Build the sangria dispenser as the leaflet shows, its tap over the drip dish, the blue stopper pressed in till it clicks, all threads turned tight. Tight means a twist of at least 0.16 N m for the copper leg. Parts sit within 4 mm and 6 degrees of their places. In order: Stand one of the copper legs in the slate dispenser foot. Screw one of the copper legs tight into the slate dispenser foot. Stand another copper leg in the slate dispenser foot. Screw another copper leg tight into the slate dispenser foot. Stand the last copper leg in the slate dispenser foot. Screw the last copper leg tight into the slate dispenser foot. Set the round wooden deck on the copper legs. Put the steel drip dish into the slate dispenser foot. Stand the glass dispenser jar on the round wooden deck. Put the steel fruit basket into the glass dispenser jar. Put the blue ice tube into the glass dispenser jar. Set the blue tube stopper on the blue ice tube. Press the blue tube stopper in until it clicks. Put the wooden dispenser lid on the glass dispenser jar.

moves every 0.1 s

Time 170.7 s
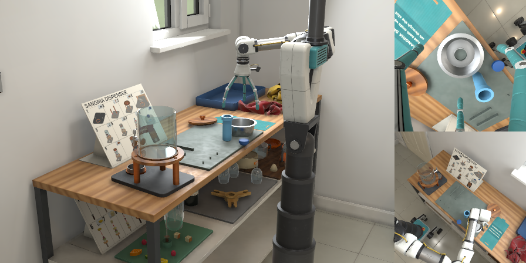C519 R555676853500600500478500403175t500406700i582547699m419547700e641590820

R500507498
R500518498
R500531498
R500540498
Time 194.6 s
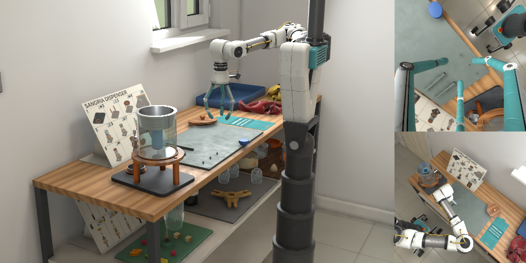C519 R528670783500600500479500402061t500463700i532518700m468519699e609588824

R542533543
R542533544
R542533544
R543533543
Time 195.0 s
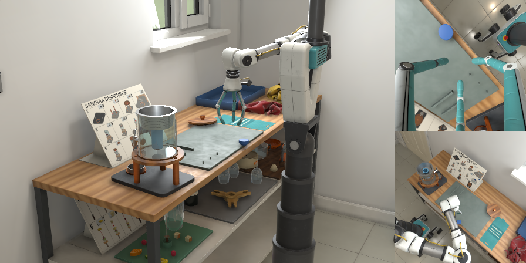C519 R541681798500600499478499403061t500463700i532518700m468519699e628591823

R541532542
R535527535
R527521527
R516512516
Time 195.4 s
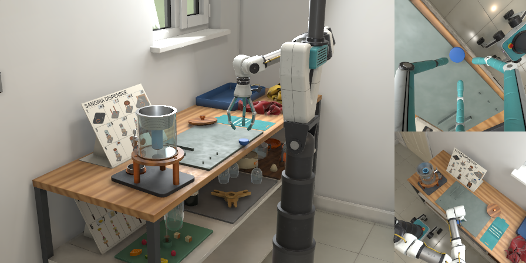C519 R553691811500600499478499402061t500463700i532518700m468519699e641591820

R508505507
hold
hold
hold
R501507498t500498500i502501500m498500501
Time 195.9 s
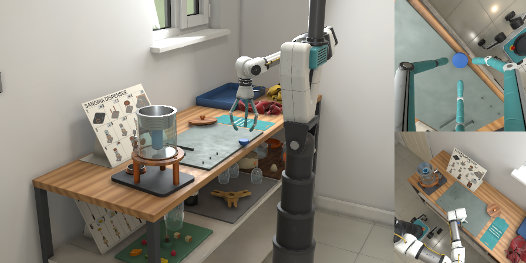C519 R555693813500600500478500403061t500463700i532518700m468519699e642591819

R500517499
R500529499m499500500
R500535499e489506503
R501535498
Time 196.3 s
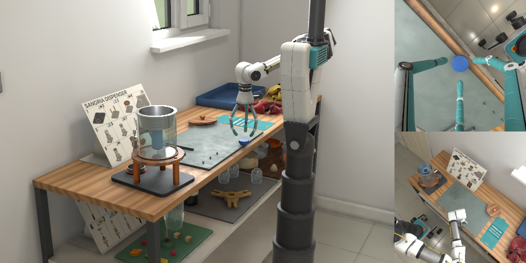C519 R555701813500600500478500403064t500462700i533519700m467519700e640593820

R501529498
R501518498
hold
hold
